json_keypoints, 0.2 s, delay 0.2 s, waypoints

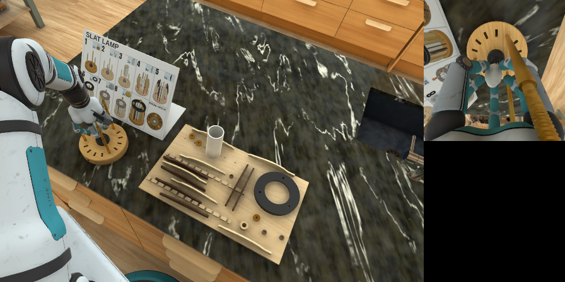R 401 515 123, 8 3 -100, -69 72 -3, 39, tips 0 -28 146, 26 -9 147, 16 22 147, -16 22 146, -27 -9 147. Base. Camera 190 -143 954, 45 32 -83, 66 -75 7
{"arm": {"points": [391.6, 510.9, 242.3, 421.4, 493.7, 123.6, 380.5, 536.0, 121.8], "thumb": [0.0, -28.0, 146.0], "index": [25.7, -8.6, 146.9], "middle": [16.3, 21.6, 146.9], "ring": [-16.0, 22.0, 146.2], "little": [-26.6, -8.6, 146.6]}, "base": [0.0, 0.0, 0.000]}

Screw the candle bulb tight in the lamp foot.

{"arm": {"points": [392.3, 510.7, 278.3, 415.5, 499.8, 159.3, 386.4, 529.9, 158.2], "thumb": [0.0, -18.5, 146.3], "index": [14.9, -4.7, 146.0], "middle": [9.1, 12.9, 146.1], "ring": [-10.2, 14.2, 146.2], "little": [-16.8, -5.3, 146.7]}, "base": [-0.1, 0.0, 0.000]}
